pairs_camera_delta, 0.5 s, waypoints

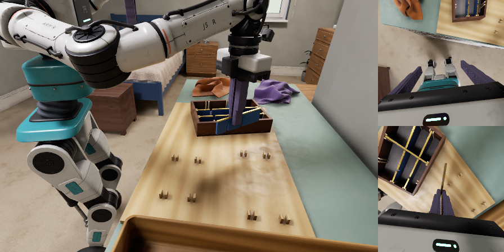R 119 -18 548, 0 87 50, 51 43 -75, 4. L -186 -305 722, -1 86 50, 18 50 -85, 128. Base. Camera 373, 0 -86 -50

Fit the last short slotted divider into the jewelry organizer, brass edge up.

R: position x=-40 y=-66 z=+123 rotation rx=+0.1 ry=-27.3 rz=-15.3 grip=-4 | L: position x=+0 y=+0 z=+0 | base forward=+0 left=+0 turn_left=+0.0
